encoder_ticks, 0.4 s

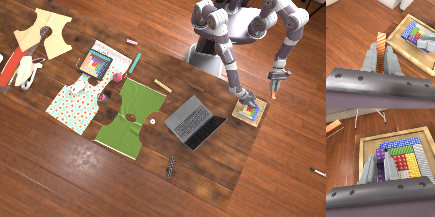R joints -36 57 56 10 -103 -32 -99, 522 291 896, 21 80 -56, 97 -26 0, 20. L joints 46 -14 91 86 139 43 14, 407 404 937, 82 20 -54, 24 -97 1, 20. Torso joints 727. Base. Camera 868 -282 2226, -14 -3 -99, -19 98 -1
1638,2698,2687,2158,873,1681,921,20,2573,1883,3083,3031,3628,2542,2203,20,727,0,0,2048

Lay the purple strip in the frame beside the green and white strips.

1641,2731,2622,2205,895,1684,894,0,2573,1882,3083,3032,3627,2542,2203,0,727,0,0,2048
